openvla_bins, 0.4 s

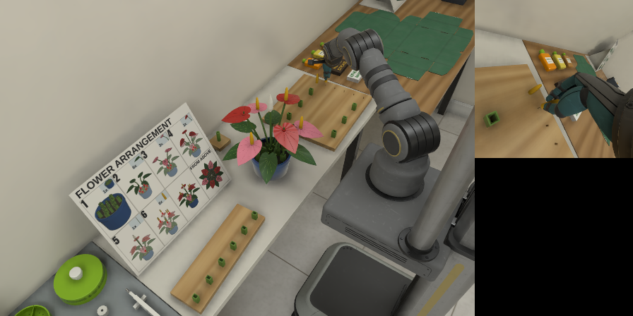R 352 -325 1506, 7 67 74, 19 -74 65, 3, tips 13 31 104, 17 47 105, 3 46 106. Base. Camera 980, -7 -67 -74

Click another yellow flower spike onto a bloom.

115 96 61 127 129 124 0 128 128 128 128 128 128 128 128 128 128 128 128
